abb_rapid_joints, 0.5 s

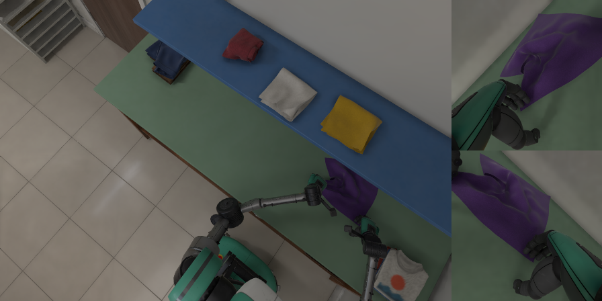R joints 52 37 -31 97 37 -84 27, 603 -226 19, -12 -1 -99, 99 4 -12, 50, tips 15 14 124, 21 79 125, 4 79 125, -12 81 121, -28 82 109. L joints 64 9 -46 79 24 -85 35, 629 8 19, -11 1 -99, -98 14 11, 50, tips 15 -14 124, 21 -79 125, 4 -80 125, -13 -81 122, -27 -82 109. Torso joints 168. Base. Camera 270 229 1219, 21 17 -96, 61 -79 0
T_ROB_R: MoveAbsJ [51.5,37.3,-31.3,96.9,37.1,-84.3,26.9], vmax, fine, tool0;
T_ROB_R: g_MoveTo 50.2;
T_ROB_R: Set_thumb [14.9,14.0,124.4];
T_ROB_R: Set_index [21.0,79.2,125.4];
T_ROB_R: Set_middle [4.1,79.3,125.3];
T_ROB_R: Set_ring [-12.2,80.6,121.4];
T_ROB_R: Set_little [-27.6,82.0,109.3];
T_ROB_L: MoveAbsJ [64.0,8.6,-45.6,78.9,23.7,-85.5,34.7], vmax, fine, tool0;
T_ROB_L: g_MoveTo 50.3;
T_ROB_L: Set_thumb [15.2,-14.2,124.1];
T_ROB_L: Set_index [21.1,-79.5,125.5];
T_ROB_L: Set_middle [3.9,-79.5,125.1];
T_ROB_L: Set_ring [-12.8,-80.5,121.7];
T_ROB_L: Set_little [-27.3,-82.2,108.8];
Set_torso [167.8];
Set_base [0.0,0.0,0.0];

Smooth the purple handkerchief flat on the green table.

T_ROB_R: MoveAbsJ [51.1,37.6,-31.3,97.4,37.2,-84.5,27.0], vmax, fine, tool0;
T_ROB_R: g_MoveTo 50.6;
T_ROB_R: Set_thumb [15.0,13.4,124.4];
T_ROB_R: Set_index [21.1,79.6,125.5];
T_ROB_R: Set_middle [4.1,80.2,125.3];
T_ROB_R: Set_ring [-12.2,80.4,121.4];
T_ROB_R: Set_little [-27.6,82.7,109.4];
T_ROB_L: MoveAbsJ [63.2,9.1,-45.7,80.6,23.5,-86.0,35.2], vmax, fine, tool0;
T_ROB_L: g_MoveTo 50.4;
T_ROB_L: Set_thumb [15.4,-13.9,124.1];
T_ROB_L: Set_index [21.1,-79.8,125.6];
T_ROB_L: Set_middle [3.7,-78.8,125.1];
T_ROB_L: Set_ring [-12.8,-80.3,121.7];
T_ROB_L: Set_little [-27.1,-82.4,108.8];
